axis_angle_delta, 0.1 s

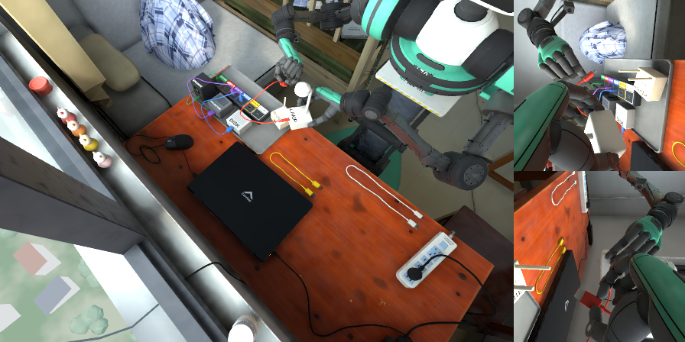R 417 -320 190, 77 14 -62, -3 98 19, 4, tips 18 31 110, 20 56 105, 7 45 63, -10 43 56, -22 42 51. L 463 -169 204, 55 -38 -74, 54 84 -4, 55, tips 15 -13 124, 22 -83 125, 5 -84 125, -12 -80 121, -27 -78 109. Base. Camera 910 81 878, -27 -31 -91, -71 71 -3

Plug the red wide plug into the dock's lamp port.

right position: 0.1 -2.9 1.5; rotation: -0.67 -0.73 -0.11 9.5; gripper: 0.0; thumb: 0.2 1.2 -1.0; index: -0.1 -0.1 0.2; middle: 0.0 0.1 -0.1; ring: 0.0 0.1 0.0; little: 0.0 0.0 -0.1
left position: -0.5 -2.5 1.0; rotation: -0.96 -0.28 -0.03 0.6; gripper: 4.0; thumb: 0.3 -5.7 -2.5; index: -0.2 3.4 -0.9; middle: 0.0 2.0 -0.5; ring: 0.0 0.9 -0.1; little: 0.0 0.0 0.0
base: 0.0 0.0 0.0
